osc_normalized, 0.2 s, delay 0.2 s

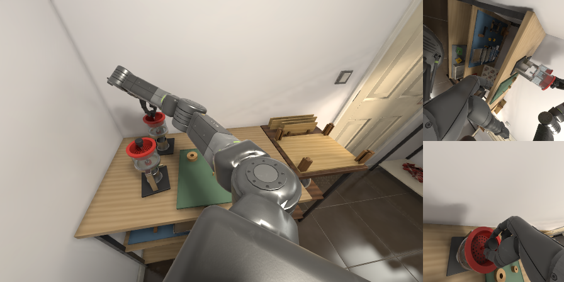R 598 -517 1119, 1 0 -100, 6 -100 0, 12, tips 19 27 124, 18 65 125, 7 44 64, -10 41 57, -22 42 51. L 256 48 950, -4 -91 42, -30 41 86, 96, tips 15 12 123, 21 -106 124, 4 -106 125, -13 -107 122, -28 -104 102. Base. Head -63 41. Camera 29 -75 1481, 35 -68 -65, -89 -46 0

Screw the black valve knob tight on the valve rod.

[0.008, 0.004, 0.030, 0.006, 0.009, 0.242, 0.71, -0.005, -0.052, 0.007, -0.013, 0.054, 0.012, 0.000, 0.000, 0.000, 0.006, -0.005, -0.001, 0.000, 0.000, 0.000, 0.007, 0.000, -0.002, 0.000, 0.000, 0.000, -1.00, 0.000, 0.000, 0.000, 0.000, 0.000, 0.000, 0.000, 0.000, 0.000, 0.000, 0.000, 0.000, 0.000, 0.000, 0.000, 0.000, 0.000, 0.000, 0.000, 0.000]
